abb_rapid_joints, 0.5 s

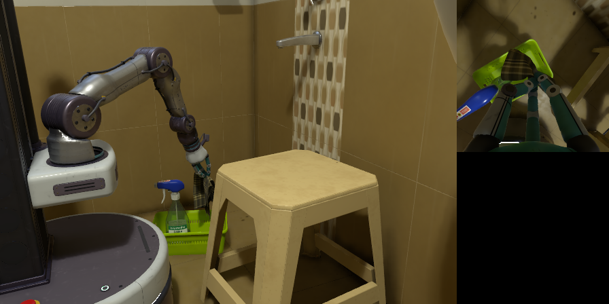R joints -33 63 97 -6 112, 466 264 301, 36 23 -90, 23 -96 -16, 0, tips 0 2 120, 7 4 128, -4 3 126. Torso joints 152. Camera 87 -966 785, 34 89 -30, 93 -37 -3
MoveAbsJ [-33.0,63.1,97.0,-5.7,111.7], vmax, fine, tool0;
g_MoveTo 0.0;
Set_thumb [0.0,1.8,120.4];
Set_index [7.3,4.2,128.4];
Set_middle [-4.4,2.5,125.7];
Set_torso [151.7];

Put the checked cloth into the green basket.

MoveAbsJ [-33.3,64.4,96.2,-6.2,111.7], vmax, fine, tool0;
g_MoveTo 64.0;
Set_thumb [0.0,29.9,92.8];
Set_index [-39.9,-23.3,67.9];
Set_middle [34.2,-19.8,69.3];
